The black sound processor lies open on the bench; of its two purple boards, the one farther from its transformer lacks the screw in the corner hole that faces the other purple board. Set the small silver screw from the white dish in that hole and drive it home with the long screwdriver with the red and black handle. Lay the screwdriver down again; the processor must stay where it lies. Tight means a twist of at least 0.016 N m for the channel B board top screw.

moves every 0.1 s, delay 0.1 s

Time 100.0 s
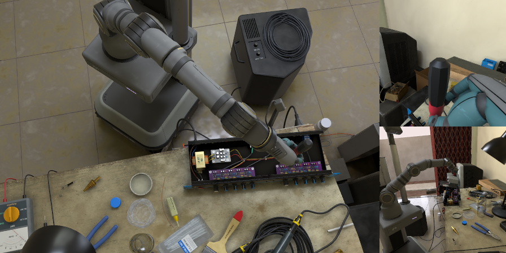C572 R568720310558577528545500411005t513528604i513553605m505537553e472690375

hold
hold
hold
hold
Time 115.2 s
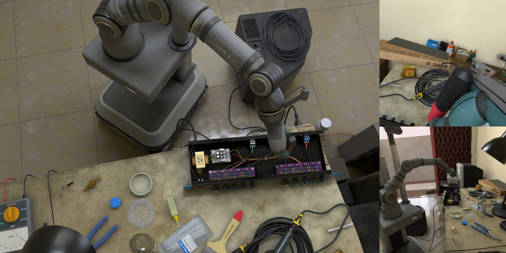C572 R563724312545589492484499401006t509526605i515551605m505537558e485686395

Rt504500499i499502500
Rt503497499i499505500
Rt501497499
Rt495498500i503503500
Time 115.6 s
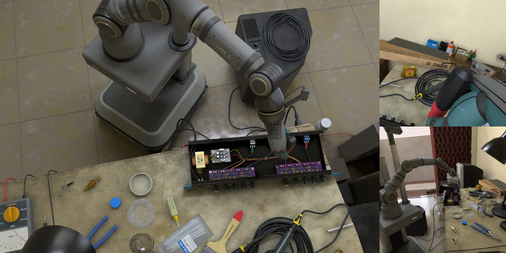C572 R563724312545589492484499401008t514525605i513554605m505537558e485686395

Rt490501500i509499500
Rt487504500i512496500
Rt490506500i509494500
Rt496507500i503494500
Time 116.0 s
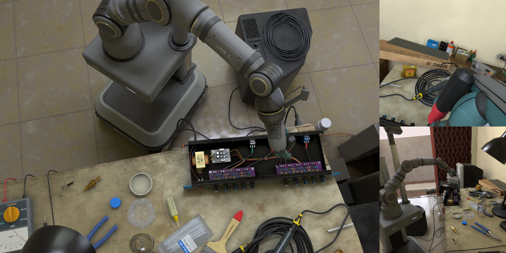C572 R563724312545589492484499401008t504525604i523554605m505537558e485686395

Rt503508500i498492499
Rt506509499i495492498
Rt507505499
Ri497496498
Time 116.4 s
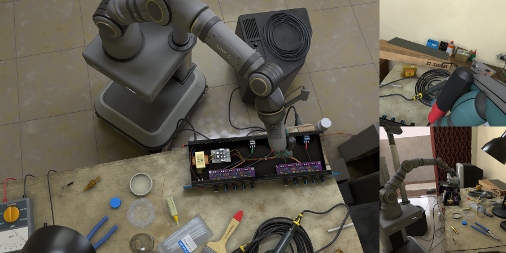C572 R563724312545589492484499401000t503531605i523549605m505537558e485686395

Rt507504499i497496498
Rt507505499i496496498
Rt508505498i495496498
Rt508505498i495495498
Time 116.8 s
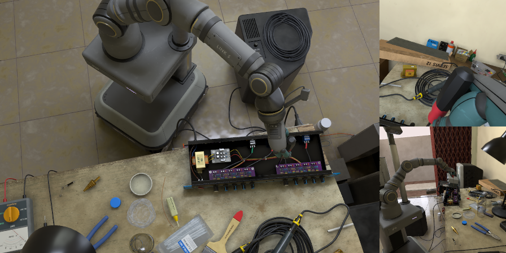C572 R563724312545589492484499401003t505529605i521550605m505537558e485686395

Rt508506498i495495498
Rt508507498
Ri498495499
Rt504501499i499502500
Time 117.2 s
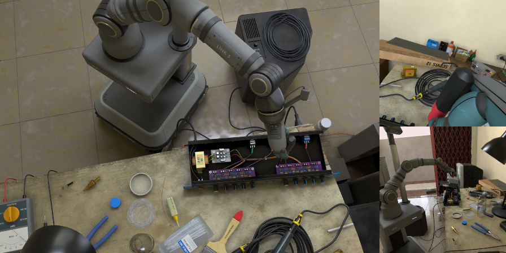C572 R563724312545589492484499401006t512525605i514551604m505537558e485686395

Rt503498499i499504500
R499499500501500500500t502497499i499505500
Rt498497500i502503500
Rt492500500i507501500
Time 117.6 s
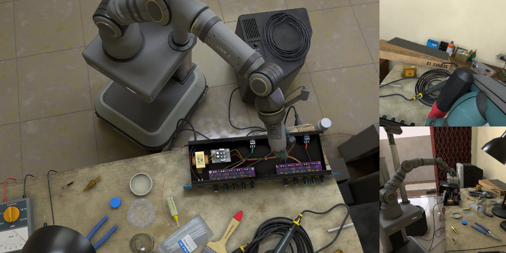C572 R563724313545589492484499401010t515524604i513555605m505537558e485686395

Rt488503500i511497500
Rt488506500i511495500
Rt494506500i506494500
Rt500508500i500493499
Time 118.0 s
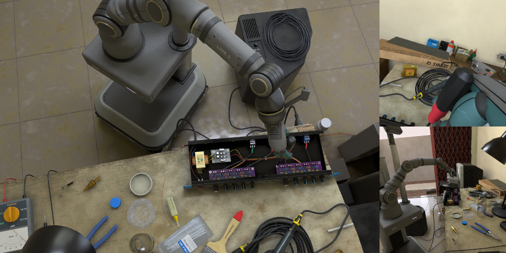C572 R563724312545589493484500401007t502526604i524553605m505537558e485686395

Rt505509499i496492498
Rt507506500i495494499
hold
Rt506504499
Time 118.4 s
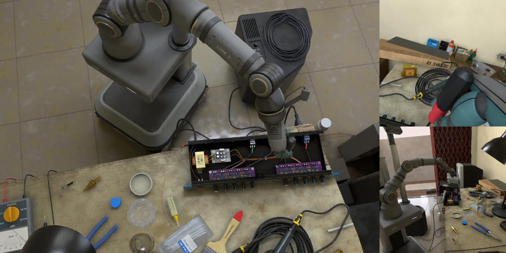C572 R563724313545589493484500401000t504530605i522550605m505537558e485686395

Rt506504499i496495498
Rt508505498
Rt508505498i495496498
Rt509506498i495496498
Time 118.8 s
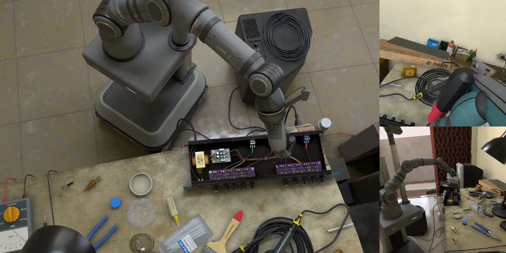C572 R563724313545589493484500401003t505528605i520550605m505537558e485686395

Rt508507498i495495498
Rt507508498
Rt504501499i498501500
Rt504499499i499503500
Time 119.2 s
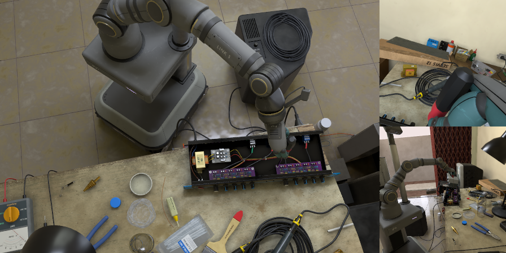C572 R563724312545589493484500401006t512526605i513552605m505537558e485686395

Rt503497499i499505500
Rt500497500i500504500
Rt494498500i505502500
Rt489502500i510498500
